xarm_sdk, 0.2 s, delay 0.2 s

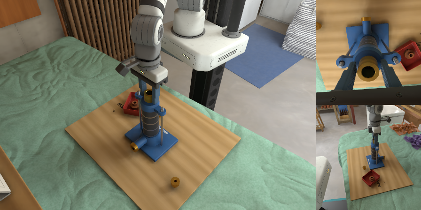R 501 288 1033, 0 0 -100, 14 -99 0, 44. Camera 814 734 1538, -43 -56 -71, -79 61 0
arm.set_servo_cartesian([501.4, 288.3, 1033.1, -179.9, 0.2, 7.9])
arm.set_gripper_position(343)

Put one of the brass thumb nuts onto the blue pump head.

arm.set_servo_cartesian([501.0, 287.8, 1053.9, -179.8, 0.3, 7.9])
arm.set_gripper_position(369)
